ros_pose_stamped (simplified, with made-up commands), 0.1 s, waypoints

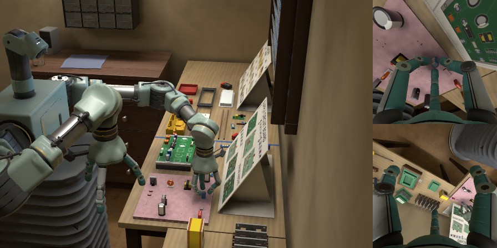R 386 -320 318, 0 0 -100, 0 100 0, 142, tips 0 -82 147, 71 41 147, -71 41 147. L 582 102 35, 0 0 -100, 98 -18 0, 23, tips 0 19 146, 17 -10 147, -17 -10 147. Base. Camera 708 -1236 984, -12 88 -46, 99 14 0
right_pose: {position: {x: 0.3857, y: -0.3200, z: 0.3177}, orientation: {x: 0.000, y: -1.000, z: -0.001, w: 0.001}}
right_gripper: {position: 0.1421}
right_thumb: {thumb_x: 0.0000, thumb_y: -0.0818, thumb_z: 0.1467}
right_index: {index_x: 0.0707, index_y: 0.0408, index_z: 0.1467}
right_middle: {middle_x: -0.0707, middle_y: 0.0408, middle_z: 0.1467}
left_pose: {position: {x: 0.5819, y: 0.1022, z: 0.0350}, orientation: {x: -0.768, y: -0.641, z: -0.001, w: 0.001}}
left_gripper: {position: 0.0229}
left_thumb: {thumb_x: 0.0000, thumb_y: 0.0193, thumb_z: 0.1462}
left_index: {index_x: 0.0169, index_y: -0.0095, index_z: 0.1466}
left_middle: {middle_x: -0.0168, middle_y: -0.0100, middle_z: 0.1467}
base: {forward: 0.0000, left: 0.0000, turn_left: 0.000}

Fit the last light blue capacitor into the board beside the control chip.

right_pose: {position: {x: 0.3859, y: -0.3194, z: 0.3178}, orientation: {x: 0.000, y: -1.000, z: 0.000, w: 0.001}}
left_pose: {position: {x: 0.5818, y: 0.1021, z: 0.0269}, orientation: {x: -0.768, y: -0.641, z: -0.002, w: 0.000}}
left_thumb: {thumb_x: 0.0000, thumb_y: 0.0194, thumb_z: 0.1462}
left_index: {index_x: 0.0170, index_y: -0.0097, index_z: 0.1466}
left_middle: {middle_x: -0.0169, middle_y: -0.0102, middle_z: 0.1467}
base: {forward: 0.0005, left: -0.0003, turn_left: 0.000}
